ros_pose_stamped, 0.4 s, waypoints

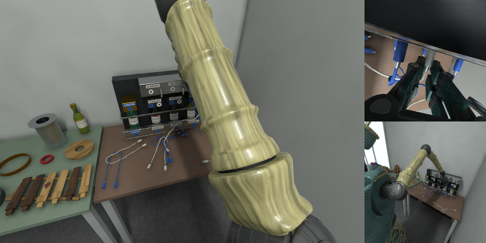R 706 -746 244, -5 -47 -88, -39 -81 45, 13. Base. Head -42 37. Camera 115 -60 763, 59 -53 -60, -67 -74 0
pose: {position: {x: 0.7058, y: -0.7460, z: 0.2443}, orientation: {x: 0.950, y: -0.198, z: 0.024, w: 0.240}}
gripper: {position: 0.0134}
base: {forward: 0.0000, left: 0.0000, turn_left: 0.000}
head: {pan: -0.734, tilt: 0.646}

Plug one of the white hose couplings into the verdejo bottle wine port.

pose: {position: {x: 0.7037, y: -0.7447, z: 0.2436}, orientation: {x: 0.950, y: -0.198, z: 0.024, w: 0.240}}
gripper: {position: 0.0245}
base: {forward: -0.0001, left: 0.0000, turn_left: 0.000}
head: {pan: -0.732, tilt: 0.646}
